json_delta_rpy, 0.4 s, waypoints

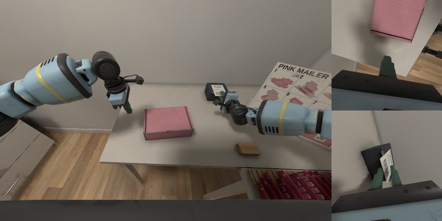R 706 -338 82, 97 -4 -26, 26 -1 97, 21. L 522 163 147, 2 -9 -100, -100 -10 -1, 0. Base. Head 0 48. Camera 191 0 515, 67 0 -74, 0 -100 0

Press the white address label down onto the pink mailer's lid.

{"right": {"position": {"x": 0.3, "y": 0.0, "z": 0.0}, "rotation": {"roll": 0.0, "pitch": 0.1, "yaw": 0.0}, "grip": 0.00}, "left": {"position": {"x": -0.1, "y": 0.0, "z": 0.0}}, "base": {"forward": 0.1, "left": 0.2, "turn_left": 0.0}}
